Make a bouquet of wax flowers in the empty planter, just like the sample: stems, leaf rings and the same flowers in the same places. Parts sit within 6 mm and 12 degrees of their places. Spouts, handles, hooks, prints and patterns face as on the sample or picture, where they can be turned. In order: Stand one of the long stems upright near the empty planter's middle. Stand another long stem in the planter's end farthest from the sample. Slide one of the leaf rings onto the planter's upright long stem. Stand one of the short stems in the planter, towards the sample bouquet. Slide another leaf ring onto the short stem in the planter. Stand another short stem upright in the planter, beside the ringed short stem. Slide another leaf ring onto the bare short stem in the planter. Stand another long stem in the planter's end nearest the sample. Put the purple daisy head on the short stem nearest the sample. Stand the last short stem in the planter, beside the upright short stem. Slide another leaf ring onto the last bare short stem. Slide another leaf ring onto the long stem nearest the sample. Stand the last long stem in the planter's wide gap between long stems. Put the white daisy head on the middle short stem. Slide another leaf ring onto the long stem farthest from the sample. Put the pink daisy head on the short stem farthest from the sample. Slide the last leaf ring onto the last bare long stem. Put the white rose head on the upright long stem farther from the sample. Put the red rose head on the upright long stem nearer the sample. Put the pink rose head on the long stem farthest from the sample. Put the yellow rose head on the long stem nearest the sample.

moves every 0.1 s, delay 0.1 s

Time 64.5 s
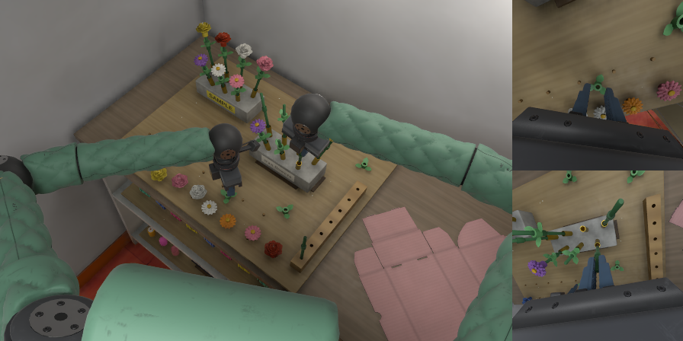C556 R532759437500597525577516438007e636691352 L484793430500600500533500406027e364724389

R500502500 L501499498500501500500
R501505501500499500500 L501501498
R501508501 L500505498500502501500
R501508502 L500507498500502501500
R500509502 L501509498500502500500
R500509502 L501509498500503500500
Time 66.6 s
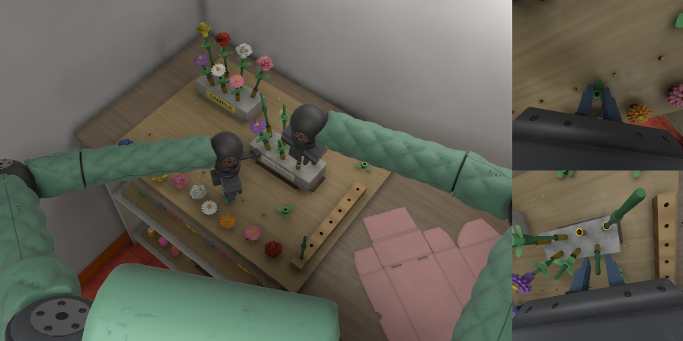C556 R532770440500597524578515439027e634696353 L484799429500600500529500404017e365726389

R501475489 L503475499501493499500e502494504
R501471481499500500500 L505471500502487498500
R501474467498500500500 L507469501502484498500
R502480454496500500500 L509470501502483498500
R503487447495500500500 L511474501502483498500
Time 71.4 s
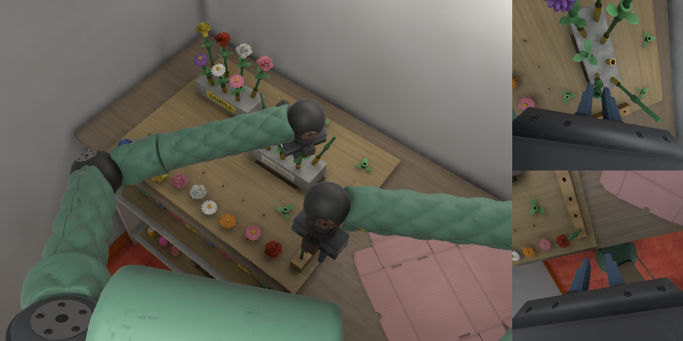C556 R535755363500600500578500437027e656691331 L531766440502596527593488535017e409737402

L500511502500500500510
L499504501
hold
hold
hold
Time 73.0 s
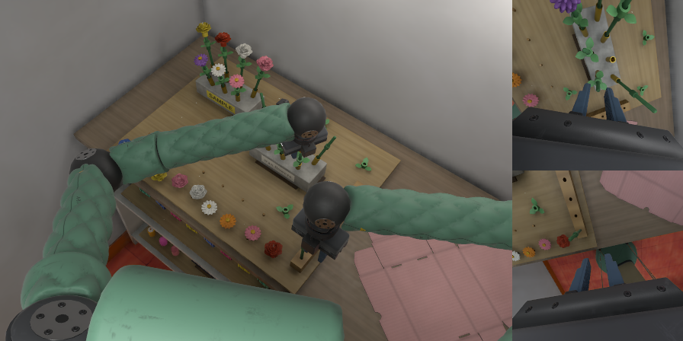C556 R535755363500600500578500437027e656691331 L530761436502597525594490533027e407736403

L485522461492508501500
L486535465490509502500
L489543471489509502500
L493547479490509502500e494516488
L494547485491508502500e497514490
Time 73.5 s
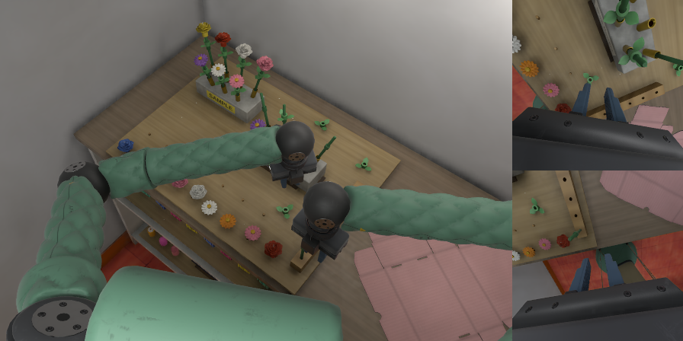C556 R535755363500600500577500437027e656691331 L524777419502600509598497520027e400744396

L497537491493506501500e500511493
L498527495496504501500
L499513498
L499504499
L500500499500500500500
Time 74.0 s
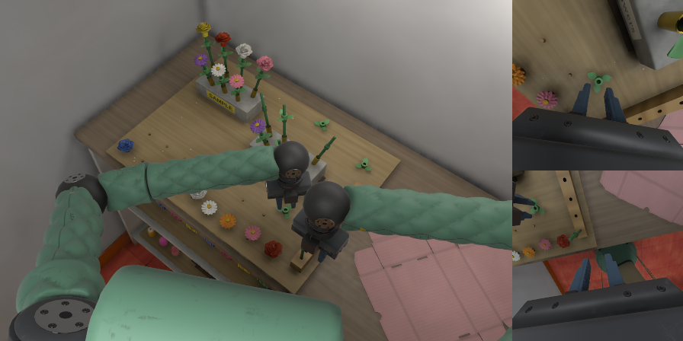C556 R535755363500600500578500437027e656691331 L523793415500600500599500512027e399748393

hold
hold
hold
L500502499500499500500
L501507499500498500500
L501512499500497499500
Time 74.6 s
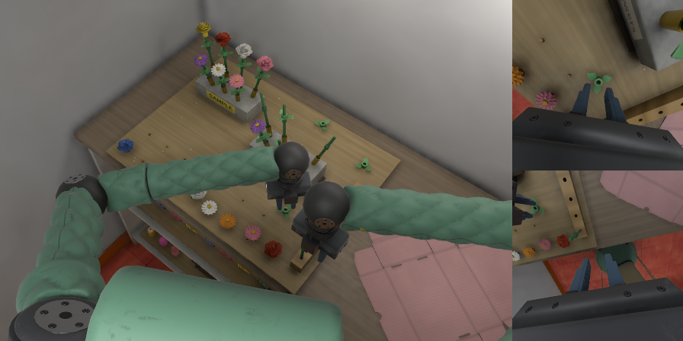C556 R535755363500600500578500437027e656691331 L523794415500600500599500513027e400749393

L501515499500496499500
L500513499500497500500
L500508499
hold
hold
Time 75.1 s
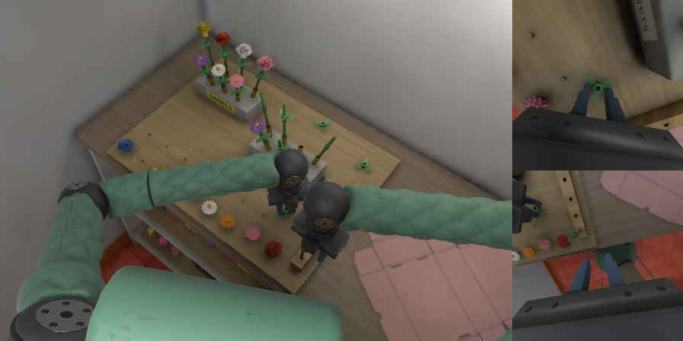C556 R535755363500600500578500437027e656691331 L523800415500600500598500517027e400752391

L500499499500500500489
hold
hold
hold
hold
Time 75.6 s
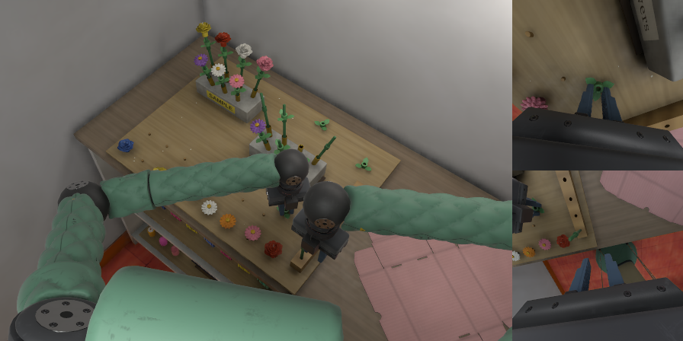C556 R535755363500600500578500437027e656691331 L523800415500600500598500517017e400752391

hold
R499499501 L500491499
R498500504 L499481500500501499500
R497501508 L499467502500504498500
R496502513 L499455505499508498500
R495503519 L498449511498511497500e500476516
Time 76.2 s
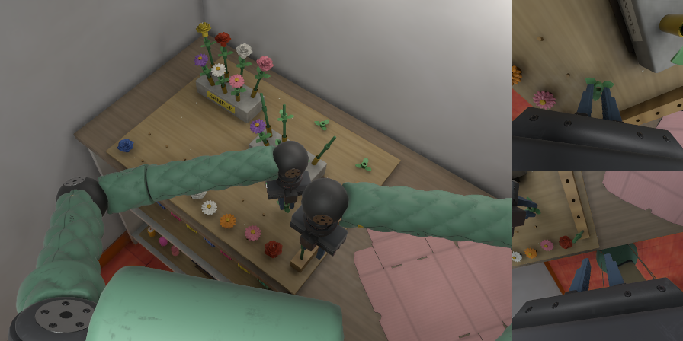C556 R534756366500600500578500437027e655691332 L523791416502600499599498513017e399749392

R494505522 L496448517498512496500
R493506522 L495450523498513496500
R494507519 L494453527497514495500
R496507513 L493456533497515495500
R498506508 L492460537498515495500
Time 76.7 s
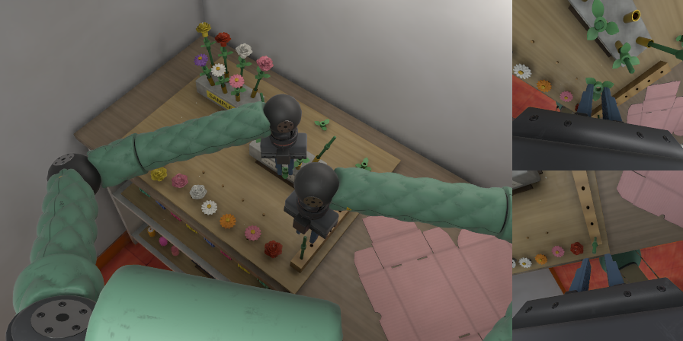C556 R532759377500600500577500437027e650693337 L521765428509599494599490489017e397736400

R499503503 L491465539498515495500
L491468542497516495500
L491473544497516495500
L490476546498515495500
L490480547499514496500e514481512
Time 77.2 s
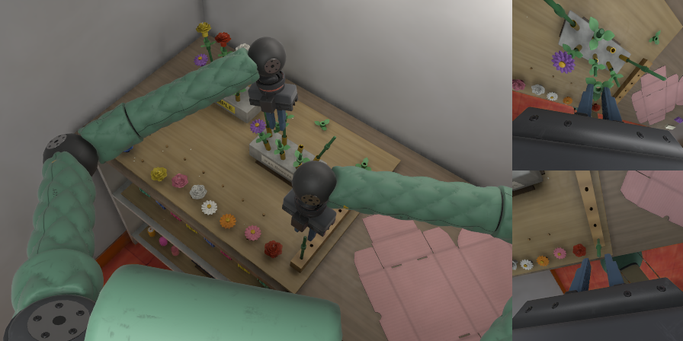C556 R531761379500600500578500437027e649694338 L516747454516597484589479459017e398723406

L489482549499514496500
L489487550499513496500
L490493548499511496500
L493501537499508497500
L495507523500505499500
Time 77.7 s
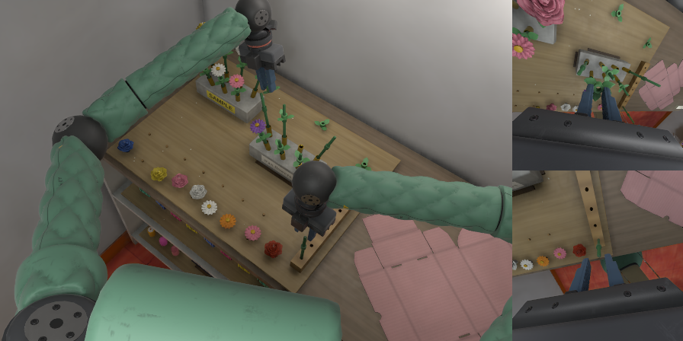C556 R531761379500600500578500437027e649694338 L510742480519595477576471442017e406715411

L498507511
hold
hold
L500499498500500500500
hold
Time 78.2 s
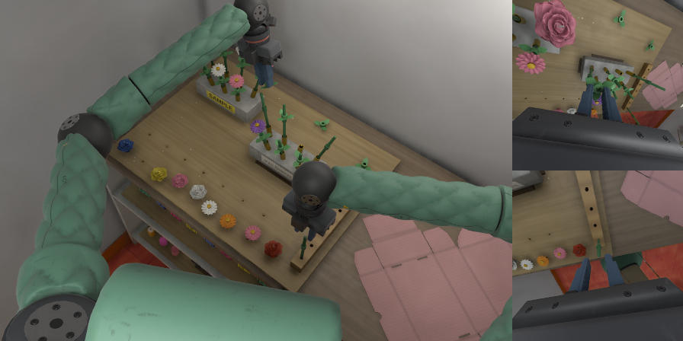C556 R531761379500600500578500437027e649694338 L510744483518596477575471440017e407715412

hold
hold
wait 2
R501499498 L501498498
hold
hold
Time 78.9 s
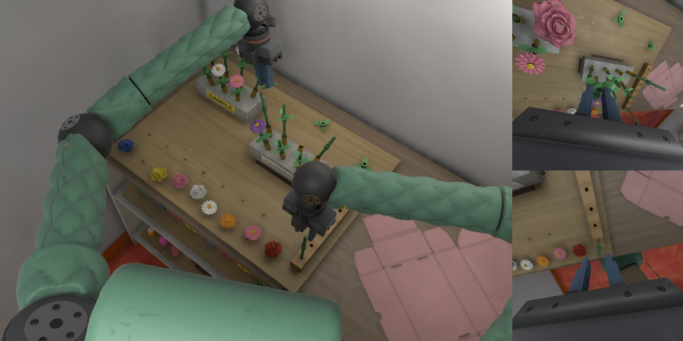C556 R531761379500600500577500437027e649694338 L510745483518595476575471440017e407715412

hold
R501500499 L496500498
R501502498 L492502498501500500500
R501506498 L489507498
R502509498 L489510497501500500500
R502512498 L493510496
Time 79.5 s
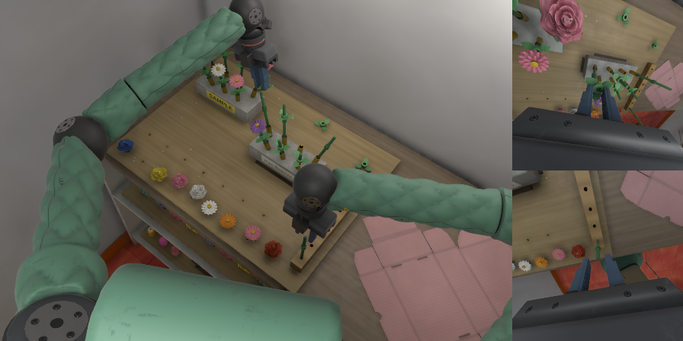C556 R532764378500600500577500437027e650696337 L506748482518596477575472440017e403717410

R501514498 L499509496
R500514499500500500500e497507501 L503513495
R500512499 L505516494
R500509498 L505519494
R500507498 L505519493
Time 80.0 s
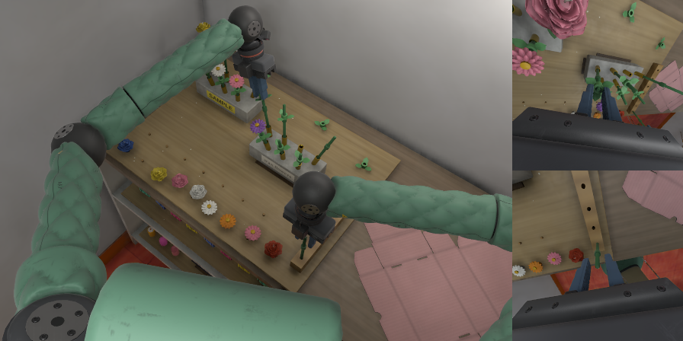C556 R532771378500600500577500437027e649699337 L507757480518596478575472440017e403721408

R501504499 L504514494e509505501
R501502499 L502508496
L501502498
R500499499 L501500498
hold
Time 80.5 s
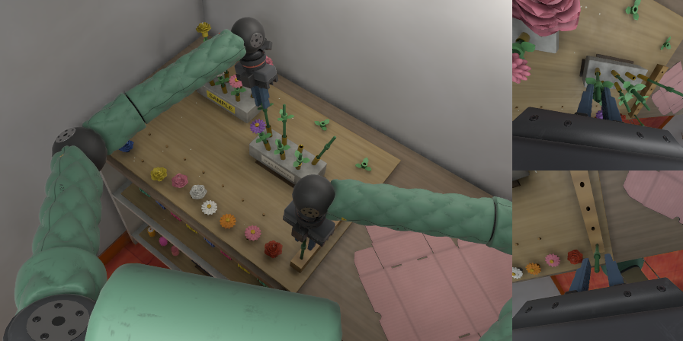C556 R532773378500600500577500437027e649700337 L507761479518596478575472440017e402723408

R500499499500500500473 L500499498500500500510
hold
hold
L501498499
hold
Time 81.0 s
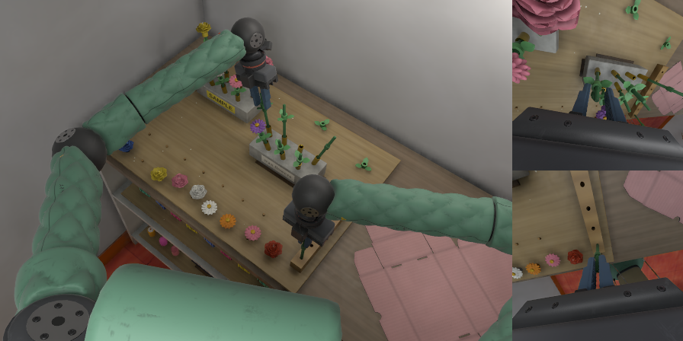C556 R532773378500600500577500437007e649700337 L507761479518596478575472440027e402723408

hold
hold
hold
R500492498 L499492500
R500484498 L498484502
R501473499 L496474504
